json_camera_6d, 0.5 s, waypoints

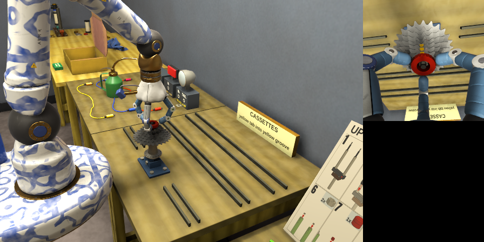R -92 11 935, -2 88 47, 16 -46 87, 44, tips 0 -30 133, 26 15 132, -26 15 132. Base. Camera 603, 2 -89 -46
{"arm": {"position": [-0.092, 0.011, 0.935], "rotation": [-0.986, -0.097, 0.132, 0.162, -0.458, 0.874], "gripper": 0.044, "thumb": [0.000, -0.030, 0.133], "index": [0.026, 0.015, 0.132], "middle": [-0.026, 0.015, 0.132]}, "base": [0.000, 0.000, 0.000]}

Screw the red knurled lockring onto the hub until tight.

{"arm": {"position": [-0.092, 0.011, 0.935], "rotation": [-0.600, 0.358, -0.716, -0.800, -0.299, 0.520], "gripper": 0.044, "thumb": [0.000, -0.030, 0.133], "index": [0.025, 0.015, 0.132], "middle": [-0.026, 0.015, 0.132]}, "base": [0.000, 0.000, 0.000]}
